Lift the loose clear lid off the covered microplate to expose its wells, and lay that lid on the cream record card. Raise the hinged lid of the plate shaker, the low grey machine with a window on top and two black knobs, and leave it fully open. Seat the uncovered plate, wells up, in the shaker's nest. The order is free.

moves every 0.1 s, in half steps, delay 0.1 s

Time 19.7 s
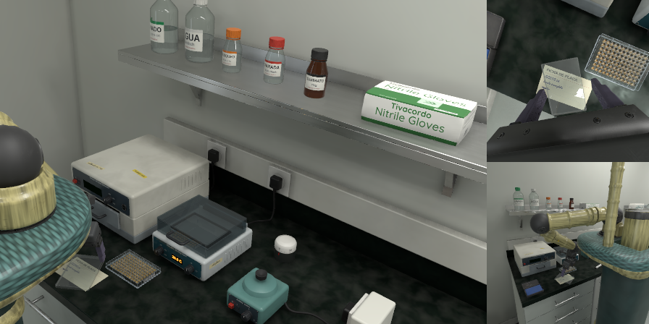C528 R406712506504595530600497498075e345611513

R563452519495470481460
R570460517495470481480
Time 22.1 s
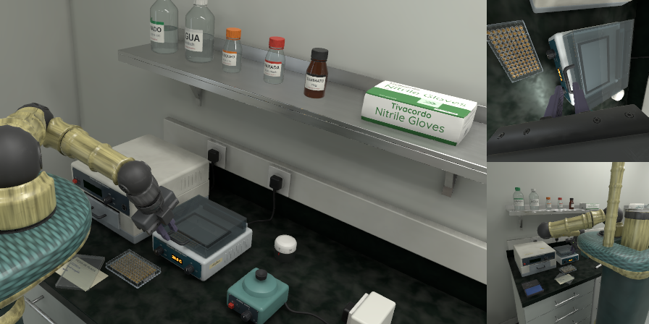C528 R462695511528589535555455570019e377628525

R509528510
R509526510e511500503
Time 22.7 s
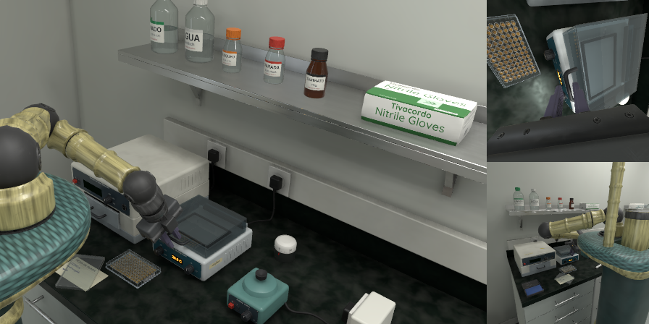C528 R464701512528589536555455570019e380628526

R501502504
R500500502
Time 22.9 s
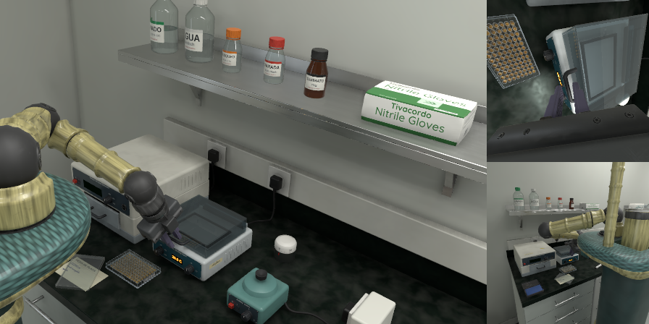C528 R464701513528589535555455570019e380628526

R500498500500500500481
hold
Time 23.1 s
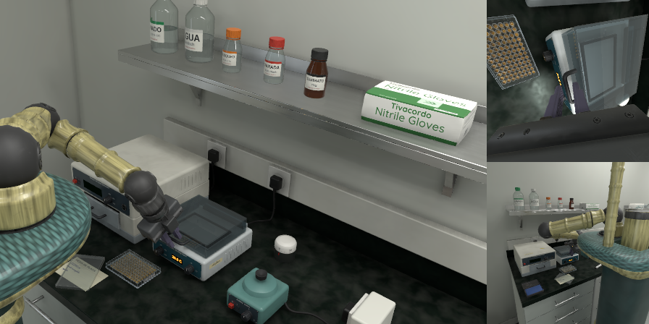C528 R464701513528589536555455571019e380628526

hold
hold
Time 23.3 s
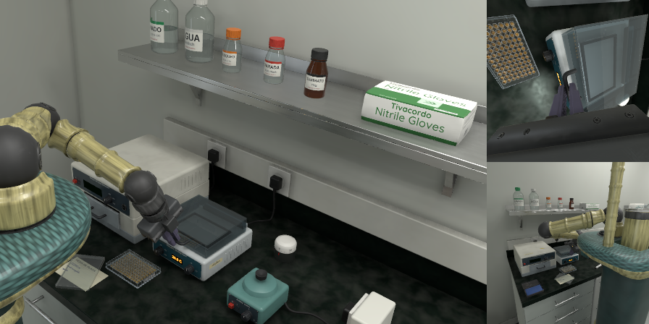C528 R464701513528589535555455571008e380628526

R500496500
R502482501502500500500
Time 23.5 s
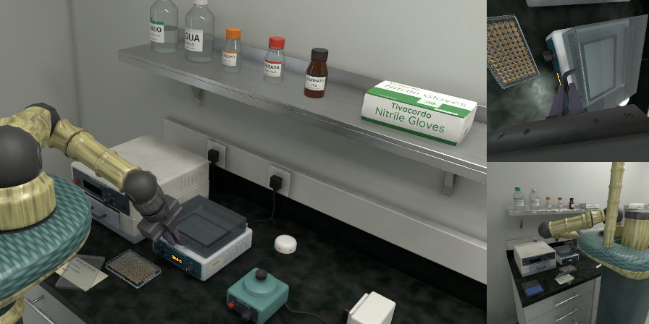C528 R464701513528589535555455571008e380628526

R503464503505502497500
R507440511507502494500
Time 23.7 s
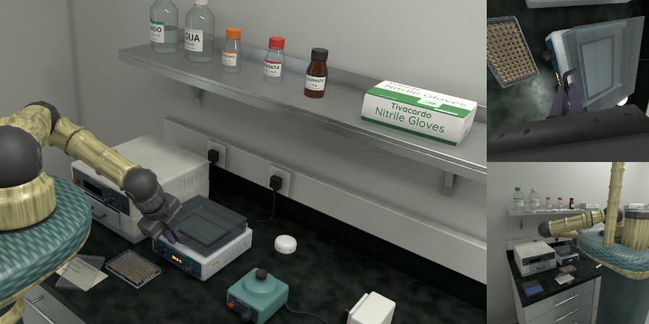C528 R464699513528589536554455571008e380627526

R513420517507502494500e500450508
R521408528509502494500e504442509
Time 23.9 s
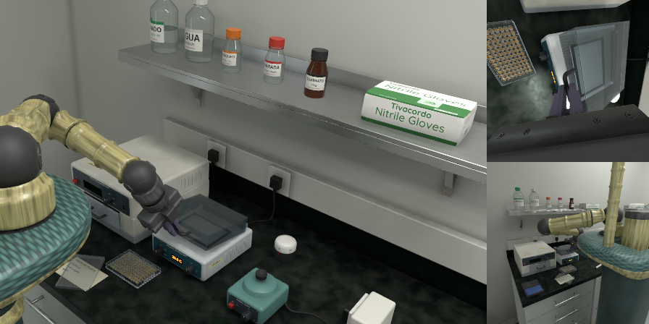C528 R465692514530588537553452570008e380623527

R528408536511502493500e506438509
R537410548513500493500
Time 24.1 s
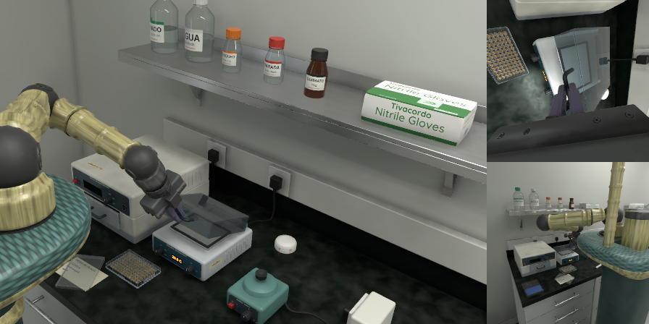C528 R467682517531586540553449568008e380617529

R543418555510500491500
R549426562510500491500
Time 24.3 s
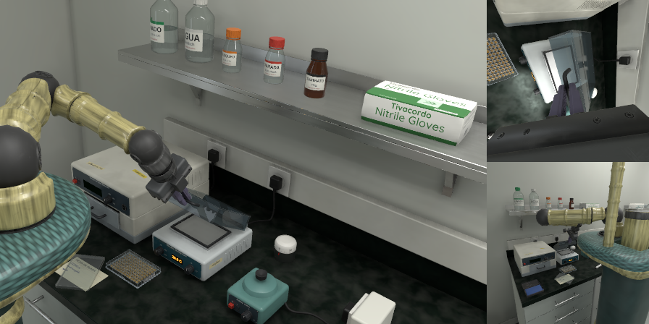C528 R473670524534583544551444566008e382605530

R553434569511500493500e517460504
R556446574511498493500e524474504
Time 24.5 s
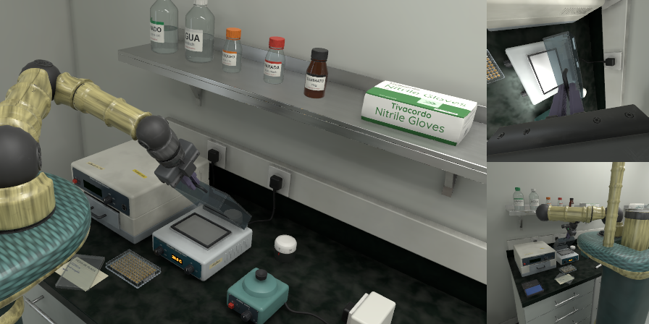C528 R478663531537581546550441563008e385600530

R559456578510498491500e524482504
R562468581510498491500e530490505
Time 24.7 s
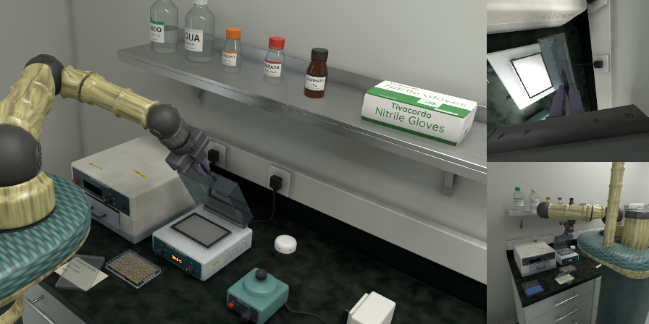C528 R485658540539578549549437561008e387598531

R560480580509498494500e536502505
R559490578509496494500e541512506
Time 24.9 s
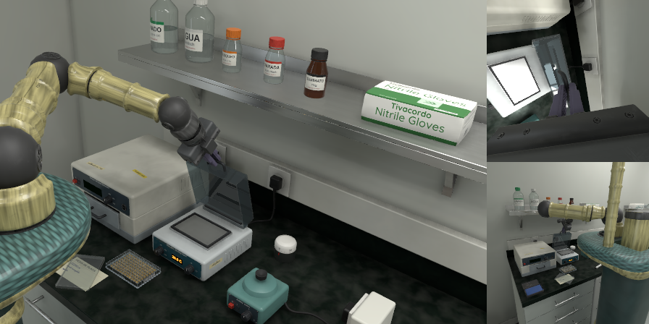C528 R490656546541576550548435559008e389597531

R551498570508496492500e540516504
R535502549507496494500e530516503
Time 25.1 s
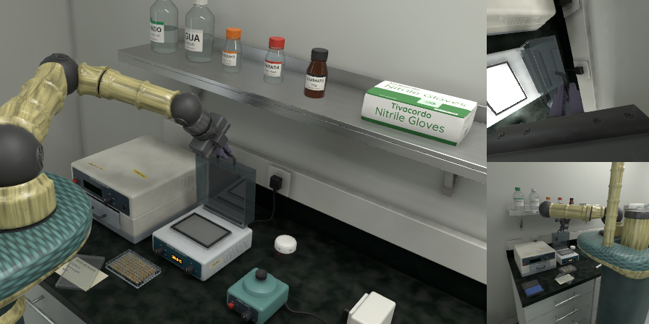C528 R497655554542574552547433558008e394598532

R522502529505496495500
R519502524
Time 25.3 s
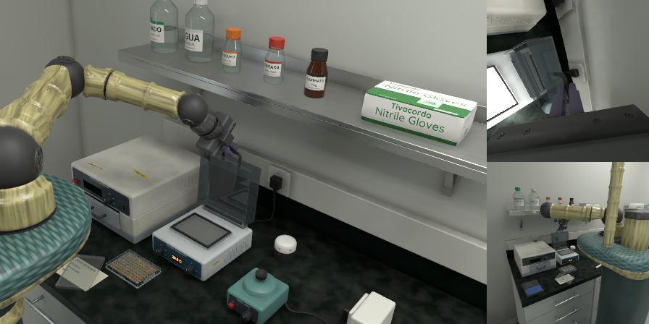C528 R500656559543572554545431556008e398600531

R516504523503496497500
R507500513
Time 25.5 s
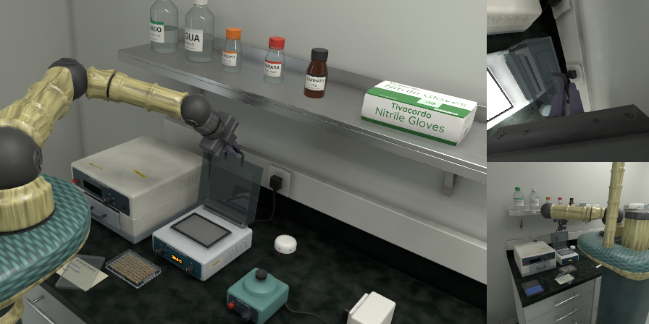C528 R502656561544572554545430556008e398601532

hold
R501498506
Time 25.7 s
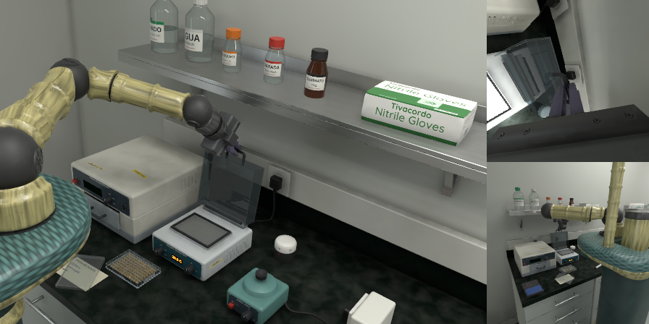C528 R502656562543571555545430555008e399601532

R501498504
R500500502500500500500
hold
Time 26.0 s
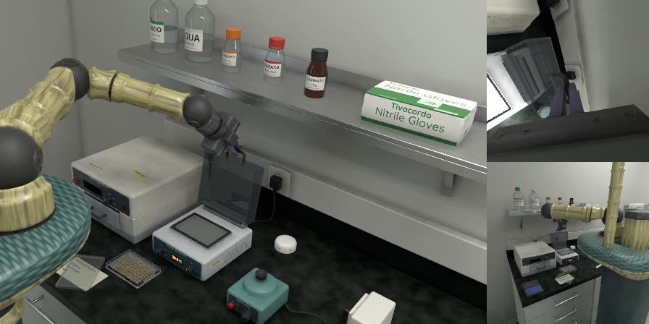C528 R502656562543571555545430555008e400601532

R502500500
hold
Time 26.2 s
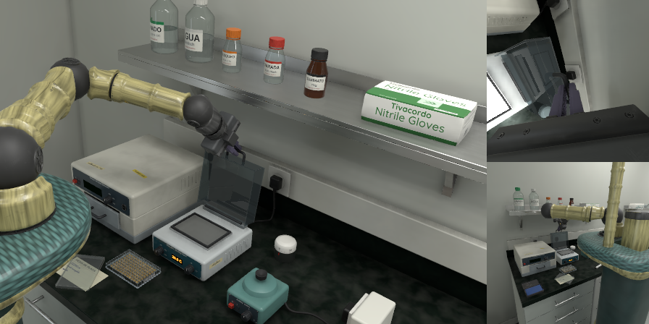C528 R502656562543571555545430555008e400601532

R500500500500500500500
hold
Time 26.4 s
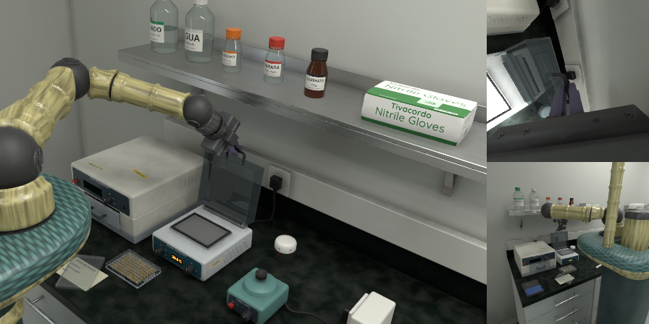C528 R502656562543571555545430555008e400600532

hold
hold
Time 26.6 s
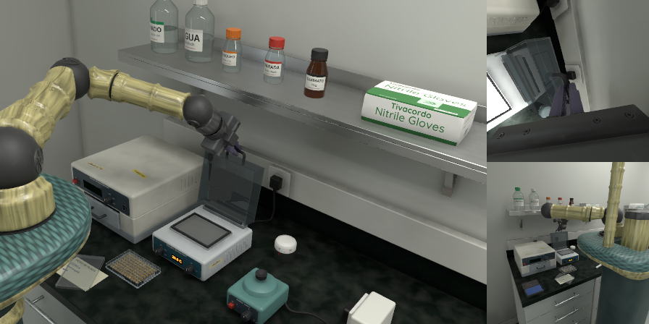C528 R502656562543571555545430555008e400600532

R500500502500500500510
hold
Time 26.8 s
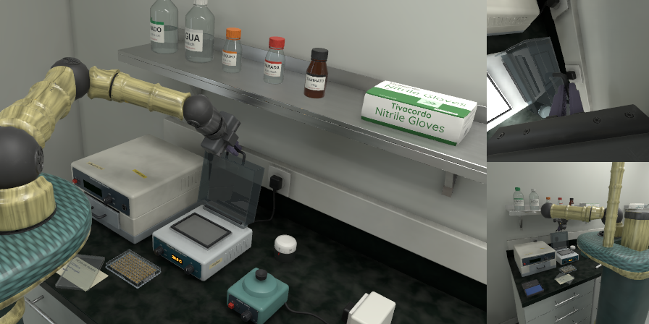C528 R502656562543571555545430555008e400600532

R497500503
R498500500
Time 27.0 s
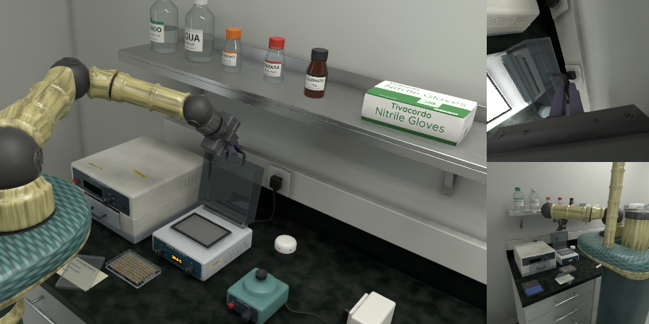C528 R502656562543571555545430555008e400600532

hold
R500500500
